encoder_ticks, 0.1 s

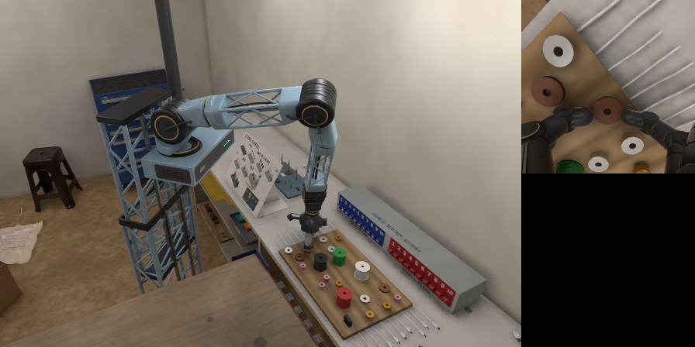R joints -2 73 20 113 -104 20 18, 525 180 27, -1 0 -100, -8 100 0, 38, tips 0 -33 158, 30 125 157, 0 28 160, -30 125 157. Torso joints 795. Base. Camera 758 -1016 1156, -30 79 -53, 94 34 -2
2031,2881,2279,3339,863,2276,2256,38,0,-33,158,30,125,157,0,28,160,-30,125,157,795,0,0,2048

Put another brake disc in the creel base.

2031,2881,2279,3339,863,2276,2256,21,0,-27,158,30,124,157,0,23,160,-30,125,157,795,0,0,2048
